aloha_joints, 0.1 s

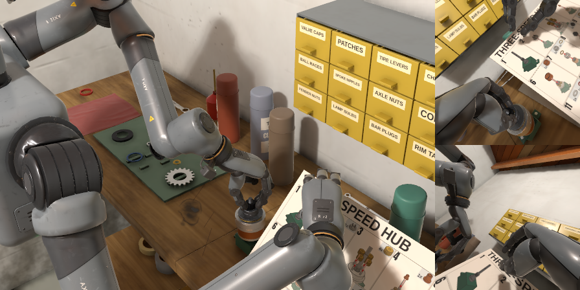R joints -10 22 41 120 109 -71 -56, 472 -359 1131, 62 55 -56, 40 39 83, 12, tips 17 32 124, 25 61 124, 6 61 124, -14 61 121. L joints 111 17 -108 109 53 -56 112, 447 -199 1031, 1 0 -100, -93 38 -1, 16, tips 18 -32 123, 25 -63 124, 6 -67 125, -13 -40 58. Torso joints 754. Base. Camera -139 -918 1780, 48 69 -54, 80 -60 -5
[1.936, 0.290, -1.891, 1.895, 0.932, -0.975, 1.963, 0.17, 0.018, -0.032, 0.123, 0.025, -0.063, 0.124, 0.006, -0.067, 0.125, -0.013, -0.040, 0.058, -0.182, 0.381, 0.710, 2.098, 1.904, -1.243, -0.986, 0.13, 0.017, 0.032, 0.124, 0.025, 0.061, 0.124, 0.006, 0.061, 0.124, -0.014, 0.061, 0.121, 0.754, 0.000, 0.000, 0.000]

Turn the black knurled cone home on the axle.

[1.931, 0.401, -1.964, 1.905, 0.825, -0.586, 1.591, 0.02, 0.017, -0.039, 0.121, 0.025, -0.063, 0.123, 0.006, -0.061, 0.123, -0.013, -0.042, 0.058, -0.180, 0.382, 0.710, 2.096, 1.903, -1.242, -0.984, 0.13, 0.017, 0.032, 0.123, 0.025, 0.061, 0.125, 0.006, 0.061, 0.125, -0.014, 0.061, 0.121, 0.754, 0.000, 0.000, 0.000]
